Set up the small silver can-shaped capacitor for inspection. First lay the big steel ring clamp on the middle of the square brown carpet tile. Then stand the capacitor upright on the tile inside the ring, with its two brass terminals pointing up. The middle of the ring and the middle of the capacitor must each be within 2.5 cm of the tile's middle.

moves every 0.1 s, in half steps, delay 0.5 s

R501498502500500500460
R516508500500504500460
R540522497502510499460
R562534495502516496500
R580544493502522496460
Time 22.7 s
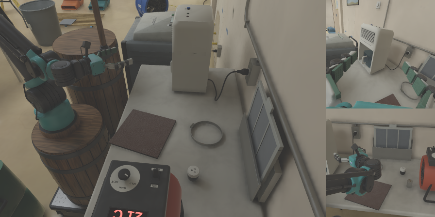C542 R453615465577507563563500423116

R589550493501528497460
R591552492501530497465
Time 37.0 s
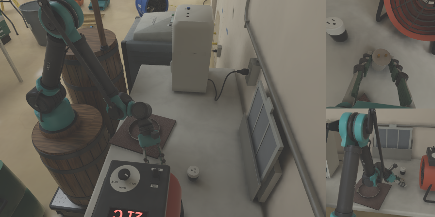C542 R487699377524564427405500469040

hold
hold
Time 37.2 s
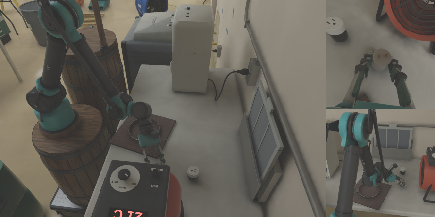C542 R487699378524564427405500469040

R498496501
hold
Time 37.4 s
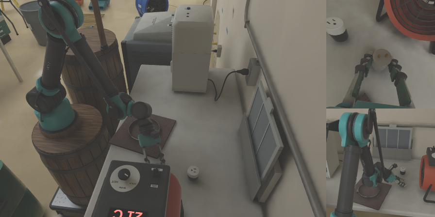C542 R487699378524564427405500469039

hold
R497466507
R494436518
R484426543500498500500
R478430565497496499500
R473452587497496499500
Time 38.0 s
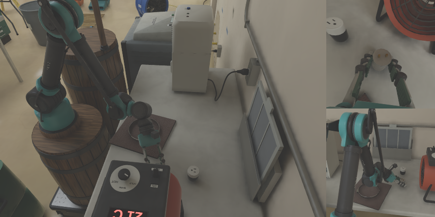C542 R487699378524564427405500469039

R470478598500494500500
R469492603500494500500
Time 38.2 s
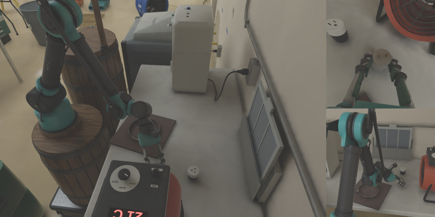C542 R486692379524565428405500469039

R467498604500496500500
R467500604500496500500
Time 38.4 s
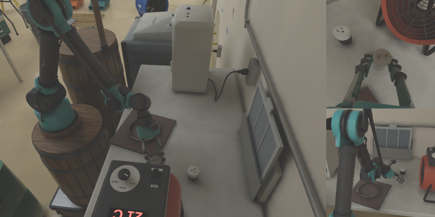C542 R484684386525565428405500468039

R467500604502496499500
R469502603503496501500
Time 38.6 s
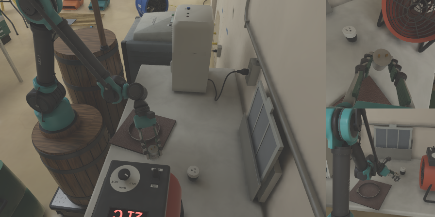C542 R481682394526564428406500466039

R470504598501496502500
R477512577
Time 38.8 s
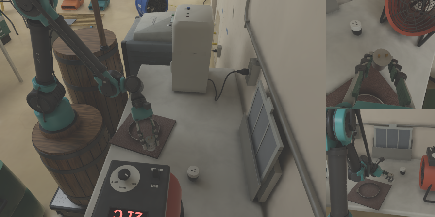C542 R478681406527564428407500464039

R483518553
R491512527503500501500
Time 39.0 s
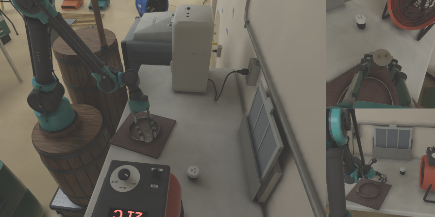C542 R474681420529564429407500462039

R498504508
hold
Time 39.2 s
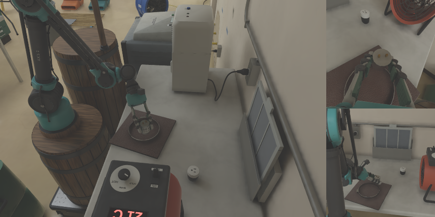C542 R470682431530564429408500461039

hold
hold
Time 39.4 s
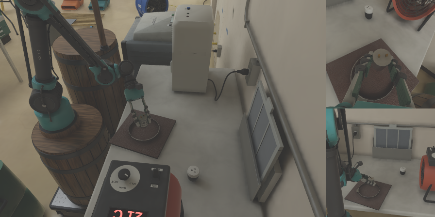C542 R469683436530563429408500461039

hold
hold
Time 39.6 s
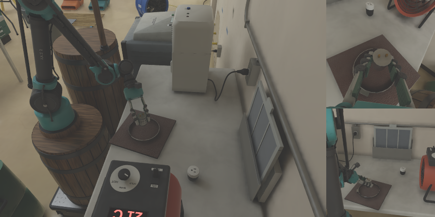C542 R468685438530564430408500461039

R498498501
hold
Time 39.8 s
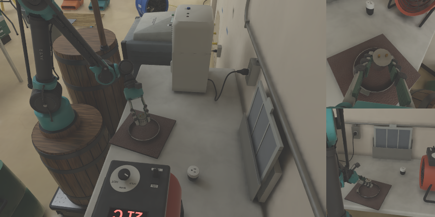C542 R468685438530564430408500461039

hold
R500520500
R500540500
R500542500
R498536501
R498526501
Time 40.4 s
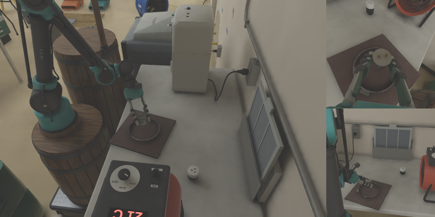C542 R468685438530564430408500461039

R498516501500500500533
hold
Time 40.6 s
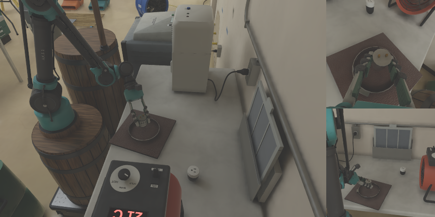C542 R468690438531564429408500460039

R498500501
hold
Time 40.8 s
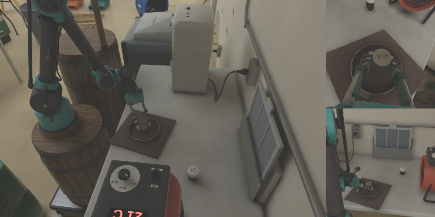C542 R468695438530564430408500460039

hold
hold
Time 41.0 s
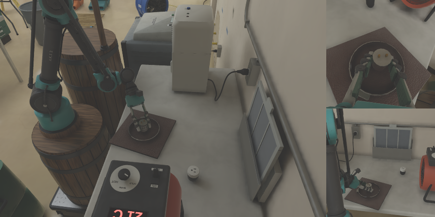C542 R468696437530564429408500460039

hold
hold
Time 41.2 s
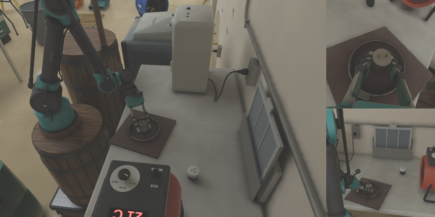C542 R468696438530564429408500460041

hold
hold
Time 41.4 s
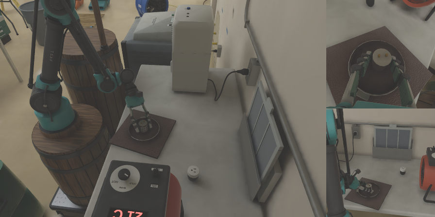C542 R468697438530564430408500460064

R492476517
R482452536
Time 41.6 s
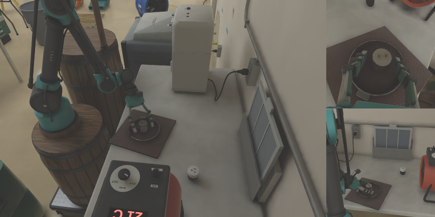C542 R468696438530564430408500460072

R476432550
R476420552
R476414550
R480416545
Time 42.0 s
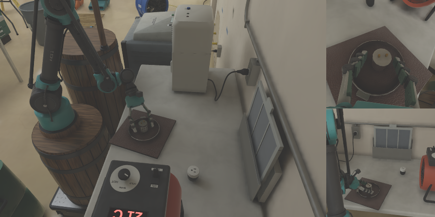C542 R468696438530564430408500460072

R485428537
R488444526
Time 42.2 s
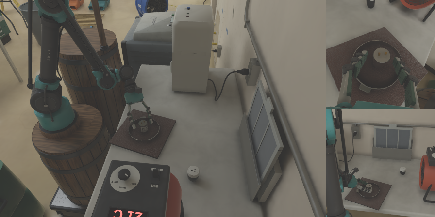C542 R465688444530564430408500461072

R494468513
R499490505
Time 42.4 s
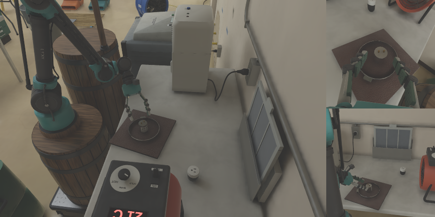C542 R463681449530564430408500461072

hold
hold
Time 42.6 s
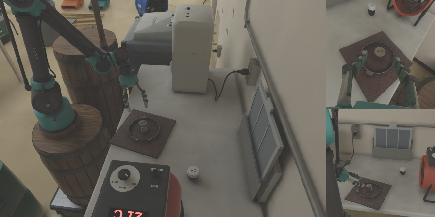C542 R461670454530565430408500461072

hold
hold
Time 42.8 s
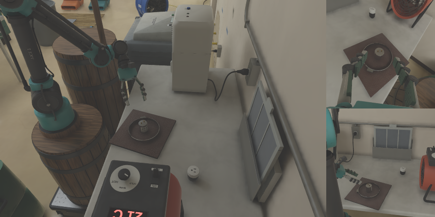C542 R460667456530564430408500460072

hold
hold
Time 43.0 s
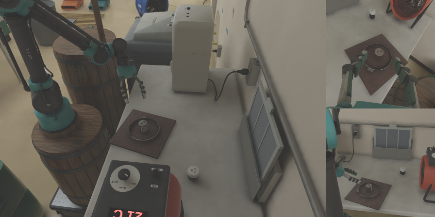C542 R460666456530564430408500460072

hold
hold
